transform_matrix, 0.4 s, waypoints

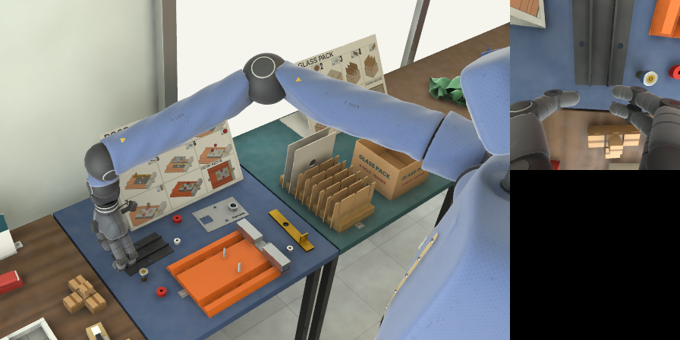R 904 82 39, -4 0 -100, -95 30 3, 49, tips 0 -36 159, 15 35 161, -15 35 161. Base. Camera 73 861 1283, 37 -68 -64, -85 -52 7
matrix: -0.303 -0.952 -0.036 0.904 -0.953 0.303 -0.003 0.082 0.014 0.034 -0.999 0.039; gripper: 0.049; thumb: 0.000 -0.036 0.159; index: 0.015 0.035 0.161; middle: -0.015 0.035 0.161
base: 0.000 0.000 0.000

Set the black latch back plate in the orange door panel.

matrix: -0.303 -0.952 -0.036 0.902 -0.953 0.303 -0.003 0.077 0.013 0.034 -0.999 0.058; index: 0.015 0.035 0.160; middle: -0.015 0.035 0.160
